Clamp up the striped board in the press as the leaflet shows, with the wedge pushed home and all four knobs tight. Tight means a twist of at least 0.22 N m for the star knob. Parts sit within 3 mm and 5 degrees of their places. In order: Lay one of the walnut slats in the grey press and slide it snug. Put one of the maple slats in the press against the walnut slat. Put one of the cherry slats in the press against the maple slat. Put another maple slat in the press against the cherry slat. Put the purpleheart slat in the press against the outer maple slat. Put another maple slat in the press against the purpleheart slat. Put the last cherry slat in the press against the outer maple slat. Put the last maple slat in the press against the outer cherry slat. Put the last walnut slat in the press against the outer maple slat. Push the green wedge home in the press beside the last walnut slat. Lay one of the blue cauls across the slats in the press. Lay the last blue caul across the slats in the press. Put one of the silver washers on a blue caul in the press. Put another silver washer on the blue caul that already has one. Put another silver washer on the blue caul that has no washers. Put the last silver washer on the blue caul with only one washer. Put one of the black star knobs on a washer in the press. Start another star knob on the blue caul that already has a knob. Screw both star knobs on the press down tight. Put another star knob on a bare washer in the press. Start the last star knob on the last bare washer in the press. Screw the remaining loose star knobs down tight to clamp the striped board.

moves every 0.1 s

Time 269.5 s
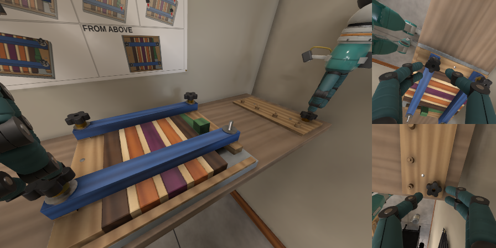C533 R594538334500600500577500563044t500469645i512531646m488530646e631451276 L463522271500600500425500566044t500531645i512470646m488470646e404428242 E478533

R497515501
R498519500
R500516500
R500510500
hold
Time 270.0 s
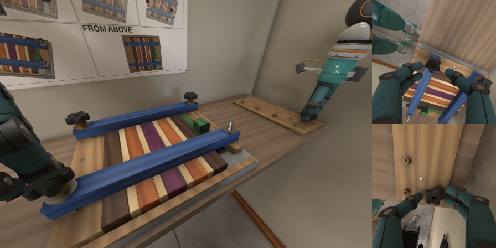C533 R594546334500600499577500564044t500469645i512531646m488530646e631455278 L463522271500600500425500566044t500531645i512470646m488470646e404428242 E478533

hold
R500500500
Rt500504500i500496500m500496500
Rt500511500i500489500m500489500
Ri500489500
Rt500508498i500494499m500494499
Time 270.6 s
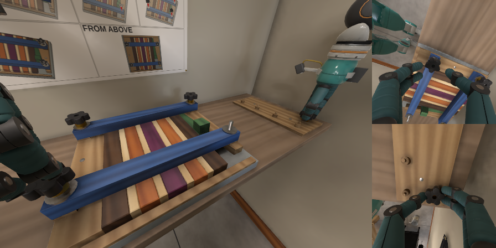C533 R594546334500600500577500564028t500477645i512523646m488522647e631455278 L463522271500600500425500566044t500531645i512470646m488470646e404428242 E478533

Rt500520492i500485495m500485495
Rt500529485i500477491m500477490
R500499500t500526487i500479492m500479491
R500491500t500523489i500481493m500479492
R498482499500497500500t500521491i500482494m500481493
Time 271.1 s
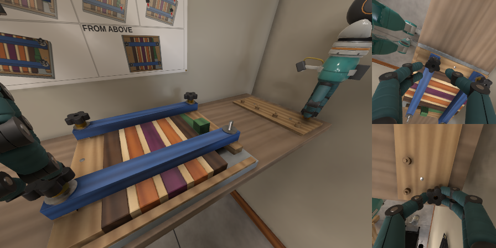C533 R594543334500600500576500565019t500482643i512519645m488519646e631454278 L463522271500600500425500566044t500531645i512470646m488470646e404428242 E478533

R489472495500488500500t500520491i500483494m500482493
R479466490500478500500t500519492i500484495m500482494
R470464486500468500500t500519492m500483494
R463467484500461500500t500518493i500485495m500484495
R458474482500458500500t500517493i500486495m500485495
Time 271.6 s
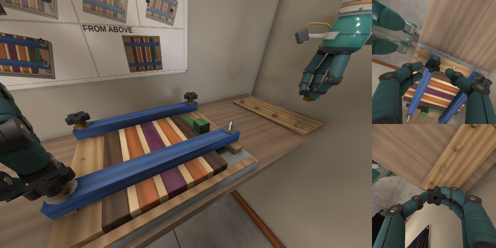C533 R581527329500600500540500592020t500482644i512519646m488519646e631449276 L463522271500600500425500566044t500531645i512470646m488470646e404428242 E478533

R455480481500457500500t500516493i500487495m500486495
R453488479500457499500t500515494i500488496m500487495e488512521
R452495479499459499500t500514495i500489497m500488496
R451499479499460500500
R451502479499459500500i500490496
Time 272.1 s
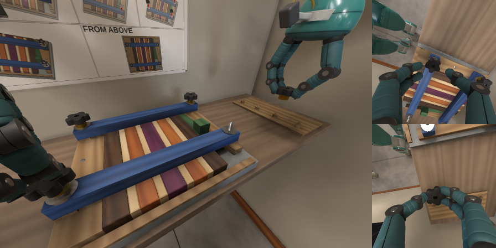C533 R553522317501600500456501590020t500481644i512519646m488519646e624457288 L463523271500600500425500566044t500531645i512470646m488470646e404428242 E478533

R450502479500459500500t500513495m500489496
R450501478500460501500t500512496i500491497m500490497
R452501479500461501500e462517530
R455501480500463500500
R464501484500471500500i500492498
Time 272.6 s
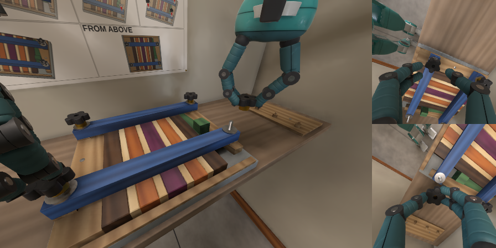C533 R527522305501600500407501538021t500481645i512519646m488519646e604468305 L463522271500600500425500566044t500531645i512470646m488470646e404428242 E478533

R477500490500480500500t500511496m500491497
R490500495500491500500
R497500498t500510496i500492497
R500501500500500501500i500493497
Rm500492497
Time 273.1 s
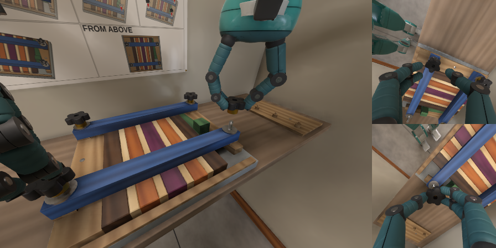C533 R523523303500600500403500526021t500481645i512519646m488519646e597470308 L463522271500600500425500566044t500531645i512470646m488470646e404428242 E478533

R500500500500500500500i500493498
Ri500492498m500491497
Rt500511496m500490497
Rt500512496
Ri500491497 L500501500
R501501500500498500500t500511496 L500504500500501500500
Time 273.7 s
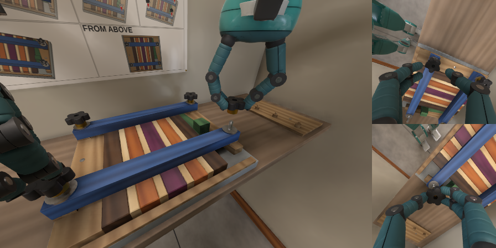C533 R523522303500600500403500526021t500481645i512519646m488519646e597470308 L463522271500600500425500566044t500531645i512470646m488470646e404428242 E478533

R501503500500495501500 L500509500
R501504500500494501500 L500513500
R501504500500493501500t500510496i500492497m500491497 L500516500
R501505500500492501500 L500514500
R501505499500493502500i500493498 L500510500
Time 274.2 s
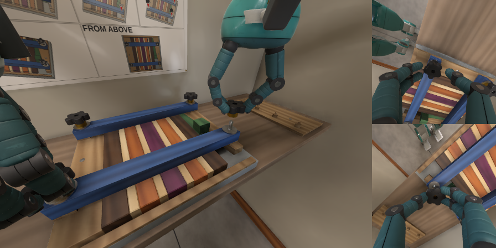C533 R524524303499600500401499516021t500481645i512519646m488519646e599471307 L463528271500600500426500567044t500531645i512470646m488470646e405432245 E478533

R501506499499494501500 L500506500
R500507500500495501500t500511496i500492498
R500508500500497501500
R500507500
R500504500
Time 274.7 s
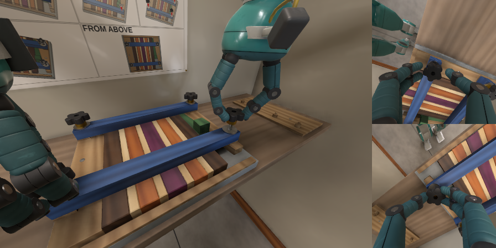C533 R524528303497600499400497507021t500481645i512519646m488519646e600473307 L463530271500600500426500567044t500531645i512470646m488470646e405433246 E478533

hold
hold
R500503500t500509497i500493498m500492498 L500500500500502500500t500497500i500504500m500504500
R500505500t500508497i500494498 L500500501500503500500t500489500i500511500m500511500
R500507500m500493498 L500500501500504500500t500492499i500506499m500506499
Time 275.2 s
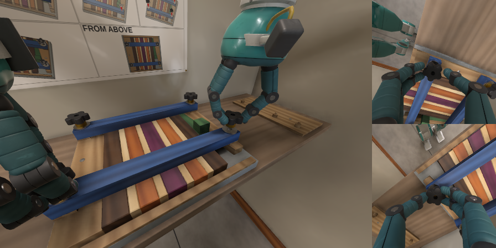C533 R524530303497600499400497507021t500481645i512520646m488519646e600474307 L463530271500600500428500569032t500525645i512476646m488476646e405433246 E478533

R500506500500502500500t500507497i500495498 L500500500500506500500t500499500i500501500m500502500
R500504500500511500500t500507498m500494498 L500500500500511500500t500498500i500500501m500501500
R500502500499523500500 L499500500500517500500t500488497i500510498m500510498
R500501501498537500500t500508497i500494499m500493498 L499500500500532500500t500476491i500520494m500519494
R500501501498548500500t500509497m500492498 L500500500500546500500t500477490i500518493m500520493e498502500
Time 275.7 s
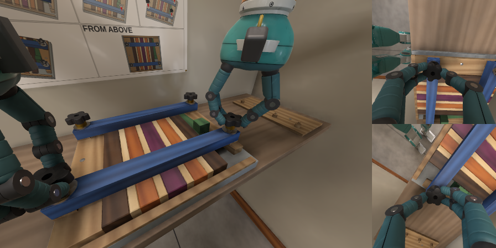C533 R524531303497600499412498547021t500481645i512519646m488519646e600475306 L463530271500600500460500592022t500519644i512481646m488480646e404434246 E478533

R500501501498554499500 L500500500500553500500t500481492i500515495m500518494
R500501501498556499500i500494498m500493498 L499500500501555501500m500516495
R501501502498556499500 L499499499501555501500e498503499
R501502502498555500500t500508497i500495498m500494498 L498500500500555501500t500481492
R501502502498555500500 L498500500500555501500t500482493i500512496m500513496
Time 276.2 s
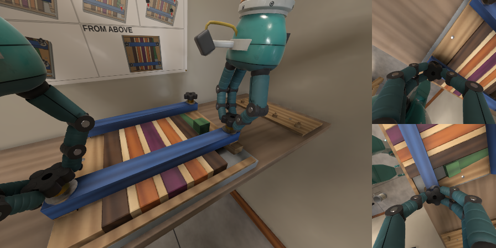C533 R523531303496600499492501600021t500480645i512518646m488518646e600477307 L464530271500600500557500582021t500519644i512482646m488482646e403436246 E478533

R502501501498556499500t500508497i500497499m500496499 L498500500501555501500t500484494i500510496m500511496e497502499
R502501501498556499500t500511496i500496499m500495499e501500500 L498500500501555501500t500486495i500509497m500510497
R502501501498556499500t500512496m500494499 L497500501500555501500t500487495i500508497m500508497
R502501501498556499500i500495499 L497500501500555501500t500488496i500507498
R502501501497556499500 L498500501501555501500t500488496i500506498m500507498e497502498
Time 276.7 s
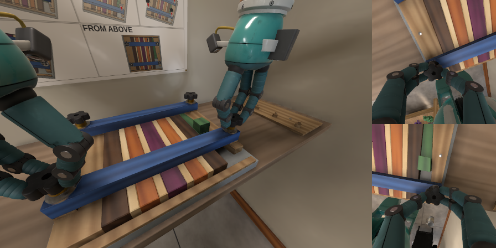C533 R523531303497600500581503558021t500479645i512518645m488517646e599478307 L464530271500600500600500494022t500521645i512482646m488482646e401438246 E478533

R503501501497555500500i500496499m500495499 L498500501501554501500t500488496i500505498m500506498
R503501500498555500500 L498500502500554501500
R502501500498556499500t500510496i500498499m500497499 L498500502500555501500t500489496e498503500
R502501500497555499500i500499500m500498499 L498500502501554500500
R502501500498555500500t500509496i500499500 L498500502501554500500e498501499
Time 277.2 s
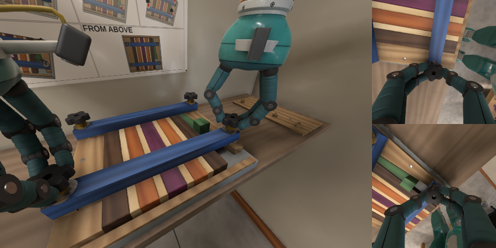C533 R523531303497600499596503471021t500479645i512517645m488517646e599480306 L464530270501600499557499418022t500521645i512482646m488482646e400440246 E478533

R502501500498556499500t500510496 L498500502501555501500
R502501500497556499500t500513495i500498499m500496499 L498500502501555501500
R502501500497556500500t500515495i500496499m500495499 L498500502501555501500e498502499
R502501500498555500500t500515494i500495499m500494498 L499499502501555500500
R502501499498555499500t500515494m500493498 L499499502501555500500t500488496
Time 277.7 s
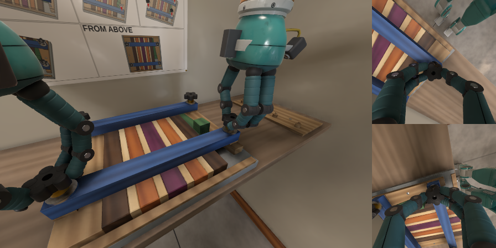C533 R523531303496600499525500403021t500480645i512518645m488518646e599482306 L463531270500600499459499409022t500520645i512482646m488481646e400442246 E478533

R502501499498555499500t500513495 L499499502501555500500e499501499
R502501499498555499500 L499499502502551501500
R502501499498556500500 L500499502501532500500
R502501499497556500500 L500499502500512500500
R501501499497555500500t500511496i500495499m500493498
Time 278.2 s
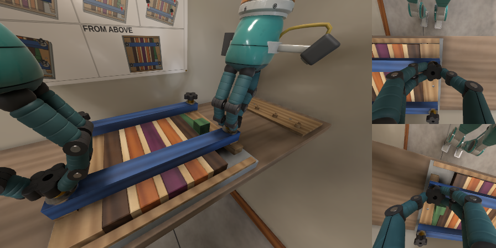C533 R524531304497600499424497435021t500481644i512519646m488519646e599485305 L463531270500600499410500457022t500519645i512481646m488481646e399443245 E478533

R501501499498551499500 L500499502501500500500
R501500499499532499500m500494498
R500501499499513500500t500510497
R500501500t500509497
Ri500495499
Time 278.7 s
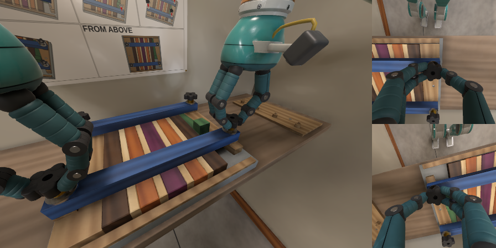C533 R524531303497600499405497470021t500481644i512519646m488519646e599486305 L463531270500600500410500457022t500519645i512481646m488481646e399443245 E478533

R500500500500499500500t500507498i500497499m500495499 Lt500492497i500505498m500506498
R500500499500498500500t500502500i500499500m500498500 L500499502500498500500t500497499i500502499m500502499
R499499499500496500500t500499500i500501500m500501500 L500499502500495500500t500501500i500499500m500499500
R499499499500493500500t500498500i500502500m500502500 L500499501501492500500t500502500i500498500m500498500
R499499499501487500500t500497500i500504500m500504500 L500499501501487500500t500503500i500496500m500497500
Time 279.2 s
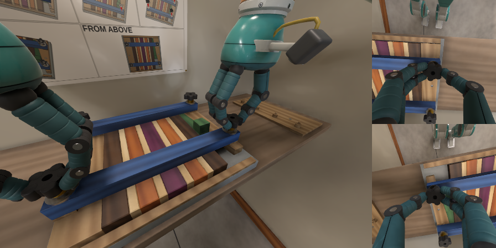C533 R524531303497600499407497462025t500478645i512521646m488521647e599486305 L463531270500600500414500450026t500522645i512479646m488479646e399443245 E478533

R500499499501472500500t500496500i500505500m500505500 L500499502500472500500t500504500i500495500m500496500e501496500
R500500500501457500500t500490500i500510500m500510500 L500500501500456499500t500510500i500490500m500490500
R500500501502449500500t500489500i500508500m500510499 L500500500500449499500t500508500i500490500m500492500
R500500500502448501500t500493500i500505500 L500500500499448499500t500506500i500493500e502497500
R500500500502448501500t500498500m500502500 L500500500499448500500i500498500
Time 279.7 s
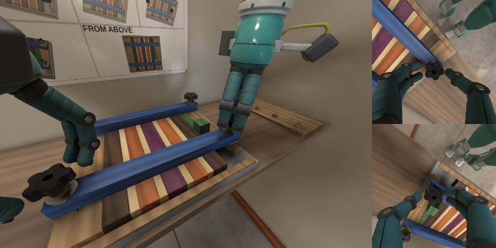C533 R524531303497600499465498406047t500467645i512530647m488533646e599484305 L463530271500600500479500402046t500531645i512468646m488470646e400442245 E478533

R500500500502448500500t500501500m500499500 L501500500500448500500i500501500
R500500500502448500500 L500500500500448500500e501497500
R500500500502448500500 L500500500500448499500
R500500500502448500500m500499500e502493501 L500500500500448500500e502496500
R500500500502449500500 L500500500499449500500
